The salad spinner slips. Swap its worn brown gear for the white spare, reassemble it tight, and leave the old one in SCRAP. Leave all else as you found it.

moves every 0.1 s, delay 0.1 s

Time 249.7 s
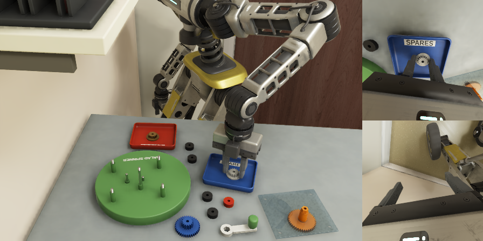C535 R481769635500600500546500411110e520656654 L538668433500600500590500456033e588581474

L500500500
hold
L500495500
L500488500
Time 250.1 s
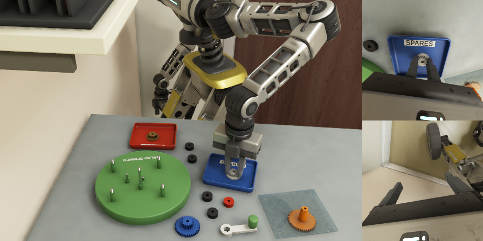C535 R481769635500600500546500411110e520656654 L538668433500600500590500456022e588581475

L500476500
L499462500e509497511
L494453499
L486450497
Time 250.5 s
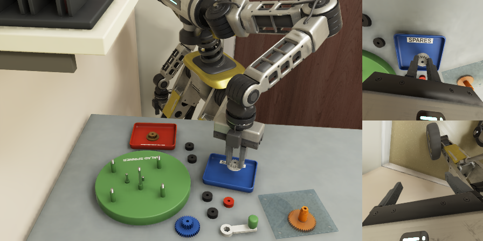C535 R481769635500600500546500411110e520656654 L538655433500600500590500456022e591579478

L471461494
L454480491500501500500
L444494488
L442499488
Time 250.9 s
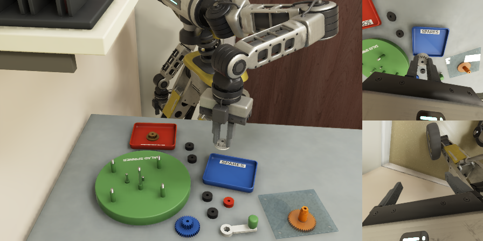C535 R481769635500600500546500411110e520656654 L523641430500600500590500456022e581584467

L442500489
L442501488
L444501489
L448501490e444530483
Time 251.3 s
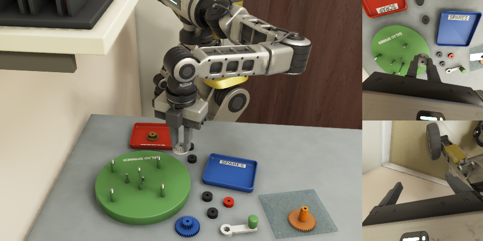C535 R481769635500600500546500411110e520656654 L498641425500600500590500456022e559602453

L458500492
L471499495
L484500497500501500500
L493500498
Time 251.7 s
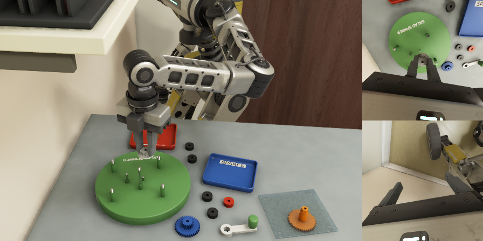C535 R481769635500600500546500411110e520656654 L481641422500600500589500455022e543607451

hold
hold
L501505500
L501511500
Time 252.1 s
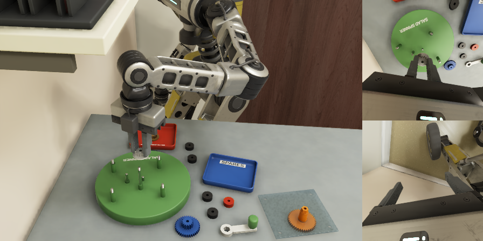C535 R481769635500600500546500411110e520656654 L481641421500600500589500455022e543607451

L500518500
L500525501
L500528501
L500527500500499500500
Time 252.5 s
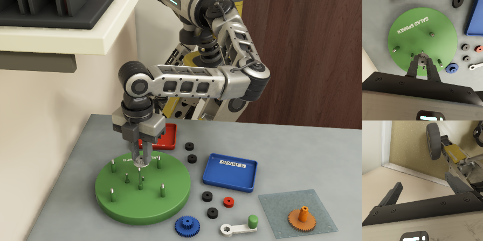C535 R481769635500600500546500411110e520656654 L481650422500600500589500455022e545609451

L500521500
L500513500
L500506500
hold
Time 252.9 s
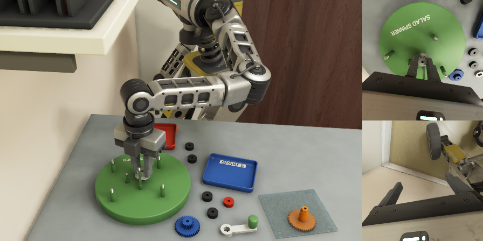C535 R481769635500600500546500411110e520656654 L481658422500600500590500456022e546611451

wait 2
L500500500
L500502500
L500505500
L500506500
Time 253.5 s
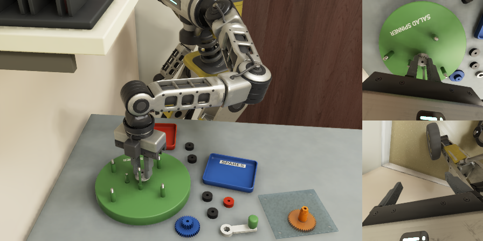C535 R481769635500600500546500411110e520656654 L481660422500600500590500456022e546611452

L500505500
L500505500
L500505500
L500505500
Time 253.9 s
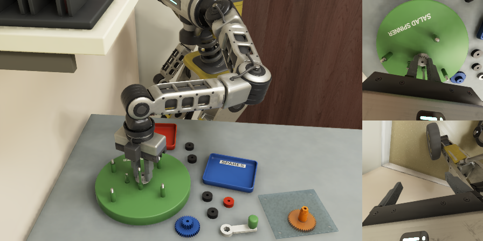C535 R481769635500600500546500411110e520656654 L481662422500600500590500456022e546612452

L500504500
hold
hold
L500502500500500500512
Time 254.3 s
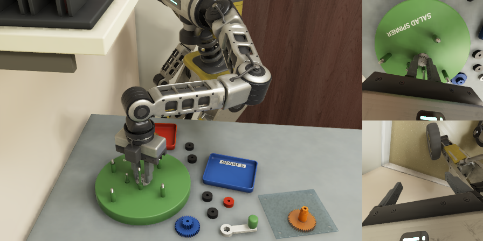C535 R481769635500600500546500411110e520656654 L481662422500600500590500456022e546612452

hold
hold
hold
L500497500
L500490500
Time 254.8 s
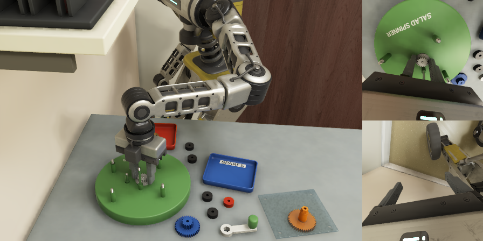C535 R481769635500600500546500411110e520656654 L481662422500600500590500456034e546612452

L500479500
L500468500
L503462496500499500500
L509462489500497500500
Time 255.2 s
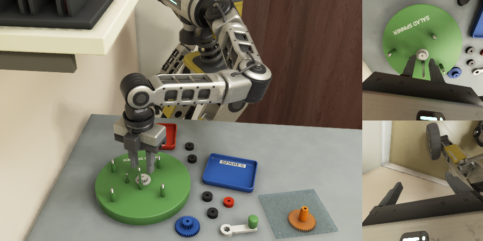C535 R481769635500600500546500411110e520656654 L481650421500600500590500456034e545609451

L519472479500493500500
L528487469500490500500
L534497462500488500500
L535500459500487500500
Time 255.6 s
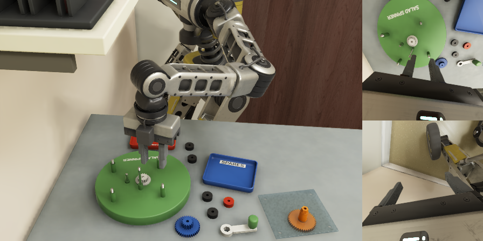C535 R481769635500600500546500411110e520656654 L493642408500600500595500469034e548606451

L534504460499486500500
L533511462499485500500
L527521470500486500500
L515532482500488499500
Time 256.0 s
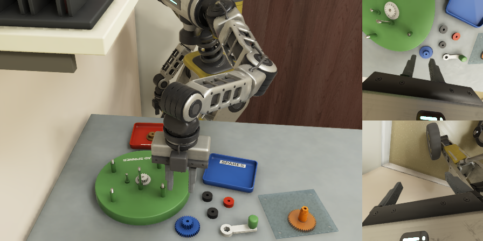C535 R481769635500600500546500411110e520656654 L507649392499600501600501493034e547605451

L506533492499490499500
L501525498499494500500
L500513500499497500500
L500505500
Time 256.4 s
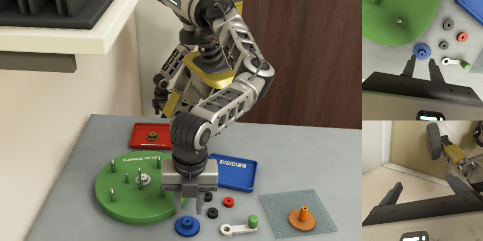C535 R481769635500600500546500411110e520656654 L508658391500600500600500501034e547608451

L500501500
hold
hold
L500504500500500500503
L500510500
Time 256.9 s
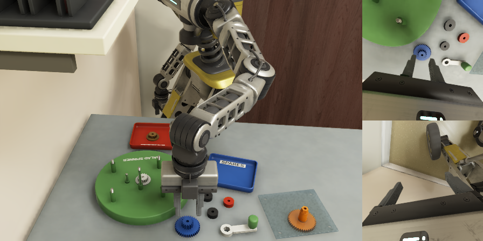C535 R481769635500600500546500411110e520656654 L508659391500600500600500501037e547608451

L499517500
L499520501500499500500
L499518501
L499512500
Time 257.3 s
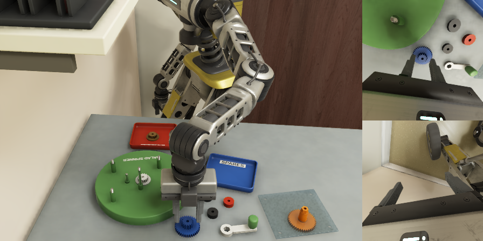C535 R481769635500600500546500411110e520656654 L508666391500600500600500502037e547611452

L500505500
hold
L500500500
hold
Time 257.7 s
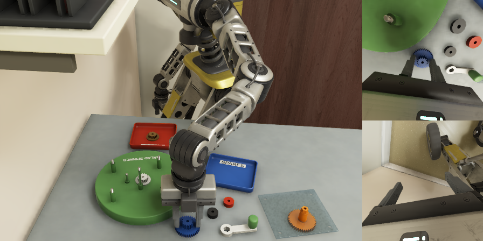C535 R481769635500600500546500411110e520656654 L508668391500600500600500502037e547611452

L500500500500500500463
hold
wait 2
L500499500
L500494500
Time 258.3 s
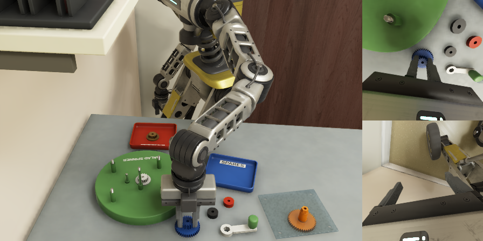C535 R481769635500600500546500411110e520656654 L508668391500600500600500502021e547611452

L500486500500502500500
L500474500500510500500
L499463500500520500500
L497455502500529500500
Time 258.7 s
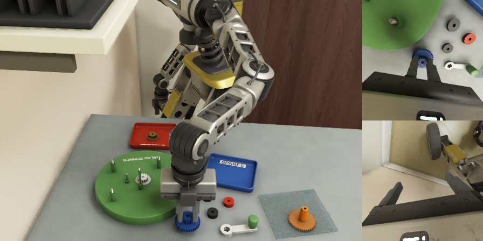C535 R481769635500600500546500411110e520656654 L508657391500600500599500486021e547608451

L493453506500535500500
L482463515501539500500
L470476524501540500500
L462489530500538500500
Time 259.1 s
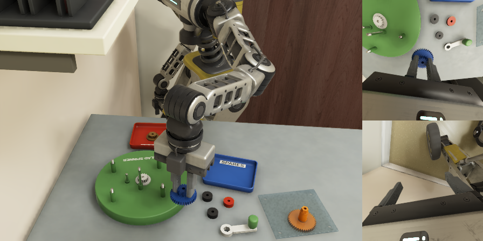C535 R481769635500600500546500411110e520656654 L502642396500600500581500441021e545604451

L460497532500535500500
L459501533500534500500
L459501532500533500500
L463500530501530500500
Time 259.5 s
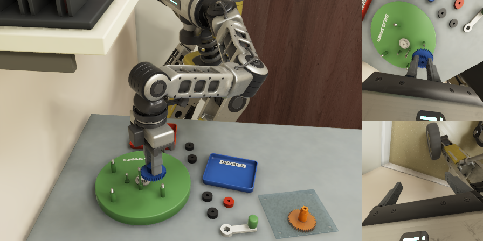C535 R481769635500600500546500411110e520656654 L482640411500600499532499405021e539607450

L468500526501526500500
L477500518500519500500
L485500511500511500500
L493500505500505500500
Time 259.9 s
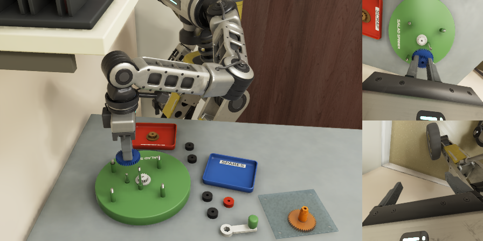C535 R481769635500600500546500411110e520656654 L471640420500600500503500400021e533608450

hold
hold
hold
hold
L501503500
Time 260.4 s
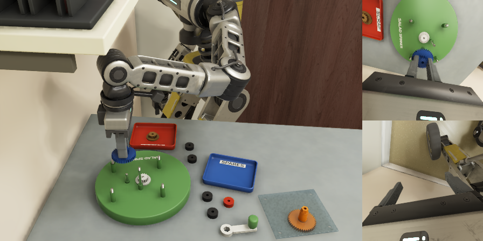C535 R481769635500600500546500411110e520656654 L471640420500600500502500400021e532608450

L501508500
L500514500
L500519500
L501522499
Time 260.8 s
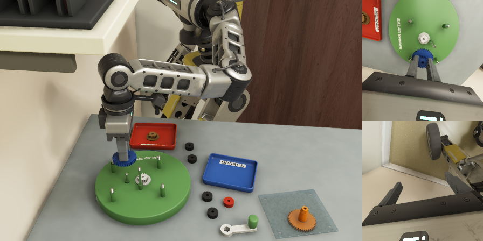C535 R481769635500600500546500411110e520656654 L471646420500600500502500400021e534610451

L501521499501500501500
L500515500
L500509500
L500504500
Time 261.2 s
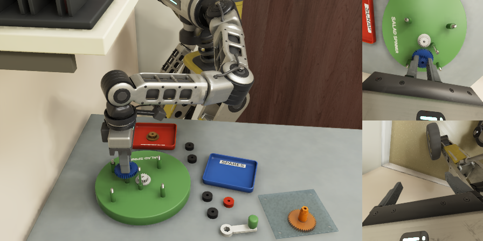C535 R481769635500600500546500411110e520656654 L471653420500600501502501400021e535612451

hold
hold
L500500500
L500502500
L499504500
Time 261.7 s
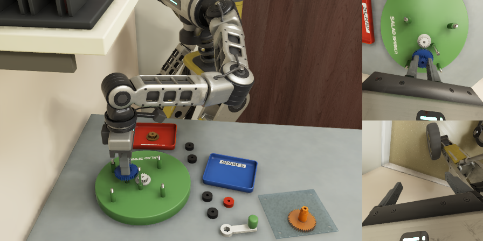C535 R481769635500600500546500411110e520656654 L471654420500600500502500400021e535612451

L499505500
L500505500
L500505500
L500505500
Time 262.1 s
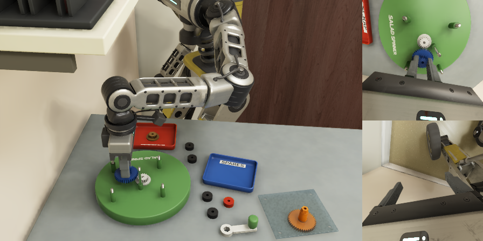C535 R481769635500600500546500411110e520656654 L471656420500600500502500400021e535612451

L500506500
L500506500
L500505500
L500505500
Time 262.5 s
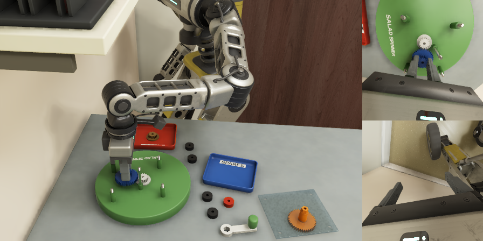C535 R481769635500600500546500411110e520656654 L471658420500600500502500400021e535613451

L500505500
L500505500
hold
hold
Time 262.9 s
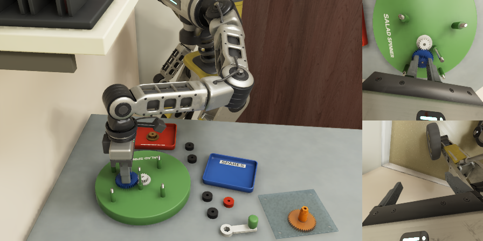C535 R481769635500600500546500411110e520656654 L471660420500600500502500400021e536614451

L500501500500500500514
hold
hold
hold
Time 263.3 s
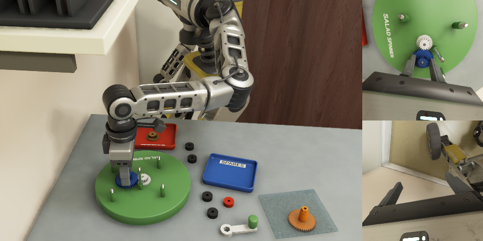C535 R481769635500600500546500411110e520656654 L471660420500600500502500400035e536614451

L500498500
L500492500
L500483500
L500470500
L503461499
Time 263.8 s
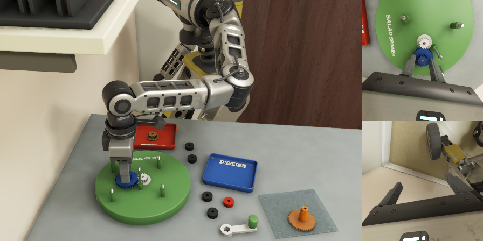C535 R481769635500600500546500411110e520656654 L471653420500600500502500400035e535611451

L519467495500495500500
L537479491500489499500
L549491488500486500500
L553497487500485500500
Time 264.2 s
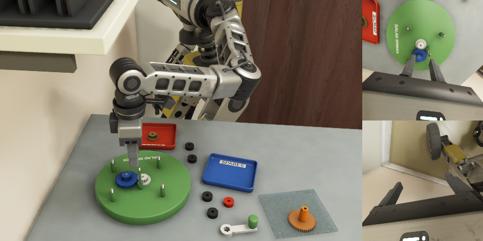C535 R481769635500600500546500411110e520656654 L485642417500600500515500401035e546606451

L554500487500484500500
L554500487500484500500
L555500487500485500500
L555500486501485500500
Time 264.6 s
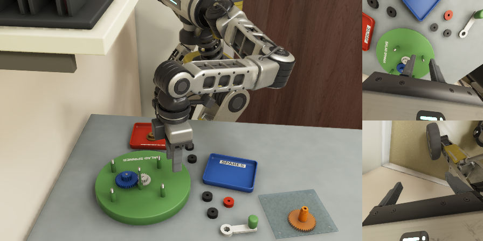C535 R481769635500600500546500411110e520656654 L506642412500600500536500407035e565597456

L555500486501484500500
L555500486500484500500e526482516
L555500487500484499500
L554500487500484499500
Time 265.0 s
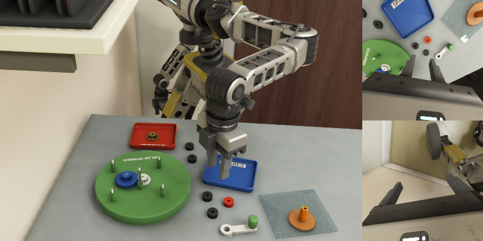C535 R481769635500600500546500411110e520656654 L530642406499600500557501418035e576589463

L555500487500484500500
L555500487500485500500
L555501486500485500500
L553503487500484499500
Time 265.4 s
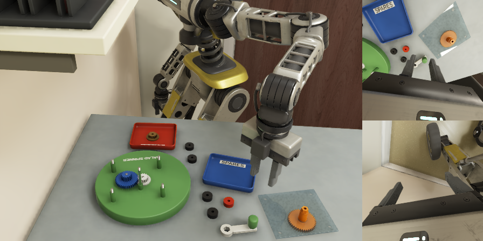C535 R481769635500600500546500411110e520656654 L555642400499600500575501434035e581585467

L545512489500484499500
L534521492500485500500
L519523495499488500500
L507518498499493499500
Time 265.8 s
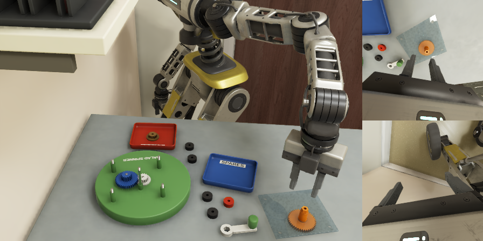C535 R481769635500600500546500411110e520656654 L573649396499600500588501453035e581586467

L501510499500497499500
hold
hold
hold
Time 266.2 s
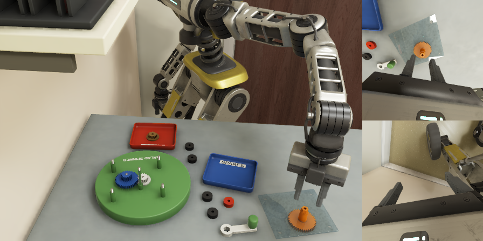C535 R481769635500600500546500411110e520656654 L573653395500600500590500457035e581587466

L500505501
L500513501
L499522500500499500500
L500527500
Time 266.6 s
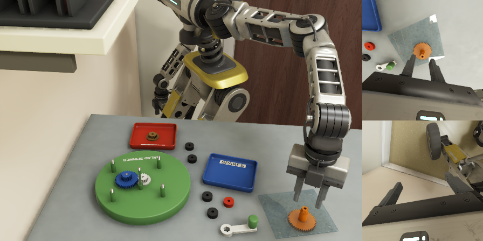C535 R481769635500600500546500411110e520656654 L573658395500600500591500458035e580588466

L500523500
L500516500
L500508500
hold
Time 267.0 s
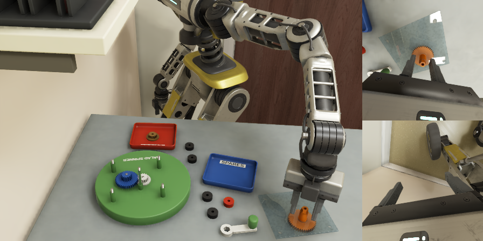C535 R481769635500600500546500411110e520656654 L573665396500600500591500458035e579590464

hold
L500500501500500500464
hold
hold
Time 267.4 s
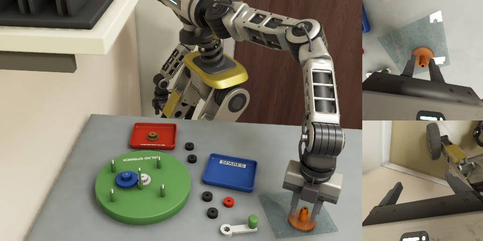C535 R481769635500600500546500411110e520656654 L573666396500600500591500458016e579590464

hold
L500499500
L500496500
L500492500
L500485500
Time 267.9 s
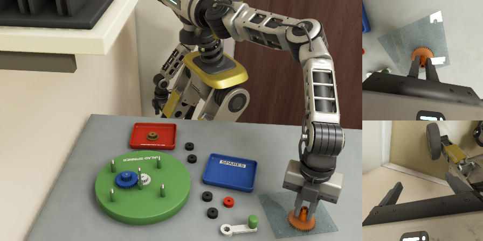C535 R481769635500600500546500411110e520656654 L573665396500600500591500458016e579589465

L500479500e505498504
L500473500
L500468500
L500464500
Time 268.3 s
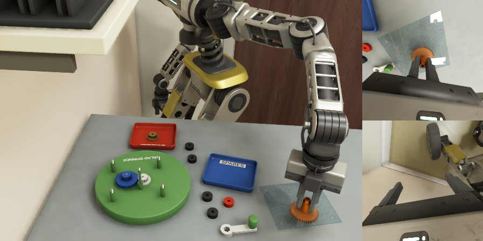C535 R481769635500600500546500411110e520656654 L573655396500600500591500458016e581587467

L497464501
L487469503
L477475505
L469485506
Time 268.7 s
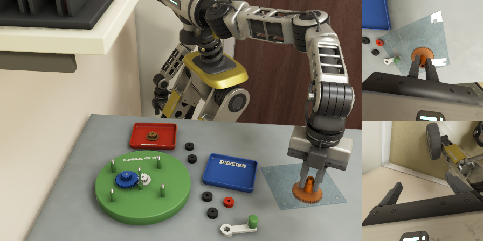C535 R481769635500600500546500411110e520656654 L568639397500600500591500458016e582584468

L465494507
L463499507
L463500508
L463500508
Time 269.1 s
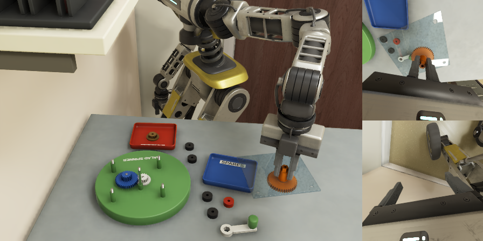C535 R481769635500600500546500411110e520656654 L554637399500600500591500458016e580583466

L463499507e493509493
L463500507
L463500507
L463500508
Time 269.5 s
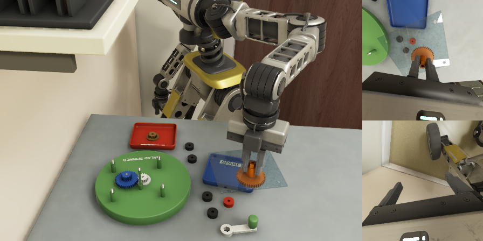C535 R481769635500600500546500411110e520656654 L536637403500600500591500458016e576587463

L463499508
L463500508
L464500508
L463500507500501501500
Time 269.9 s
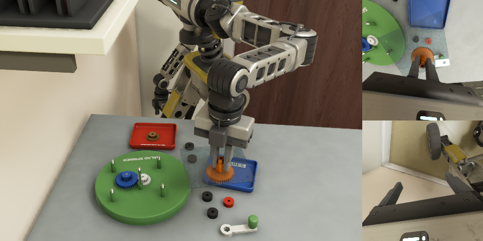C535 R481769635500600500546500411110e520656654 L521637406500600500591500458016e569594458

L463499507
L463499508
L463500508
L463500508
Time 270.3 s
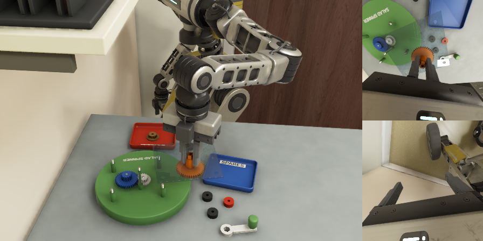C535 R481769635500600500546500411110e520656654 L503637410499600500590500457016e558602453

L464500507
L465499507
L467500507
L472500506e476502497
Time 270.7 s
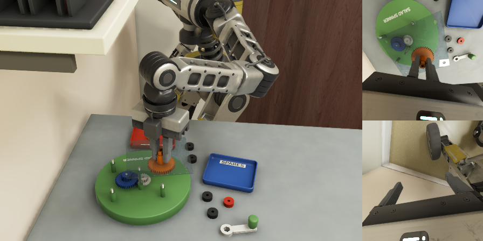C535 R481769635500600500546500411110e520656654 L488637413499600500591500458016e544607451

L478500505e482499498
L485499503e486498498
L490500502e491499499
hold
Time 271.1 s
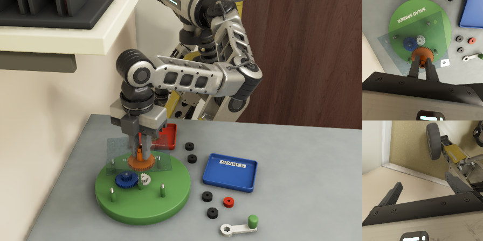C535 R481769635500600500546500411110e520656654 L481637414500600500591500458016e538607450

L499499501
L500499500
hold
hold
